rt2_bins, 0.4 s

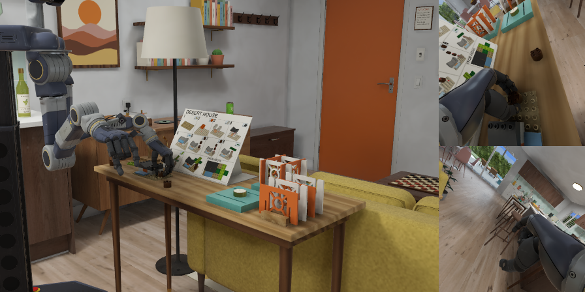R 303 -598 211, 23 -39 -89, 45 -77 45, 46, tips 15 5 123, 15 89 124, 6 43 74, -10 40 66, -21 39 59. L 489 17 26, -3 -6 -100, -78 63 -2, 24, tips 15 -26 124, 24 -65 125, 6 -64 125, -10 -43 55, -22 -42 51. Base. Camera 210 -1856 523, 27 94 -20, 96 -27 0

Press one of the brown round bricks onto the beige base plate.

0 128 128 128 128 128 128 131 128 128 128 128 128 128 128 128 128 128 128 128 128 128 128 128 127 130 128 128 128 177 126 151 134 129 118 130 128 117 132 128 128 128 128 128 128 128 128 128
